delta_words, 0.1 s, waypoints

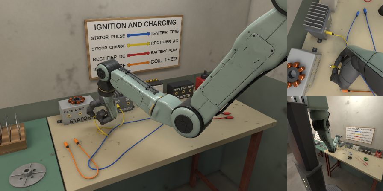R -209 511 869, -73 67 8, 67 70 23, 0, tips 22 43 127, 25 66 130, 8 54 76, -13 52 67. Base. Camera 562, 0 42 91, 100 -1 0

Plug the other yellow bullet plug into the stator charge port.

R left 2 down 2 away 6 tipnear 4 ccw 2 tipright 1t504523487i504477483m500499501r500499500 B500500500
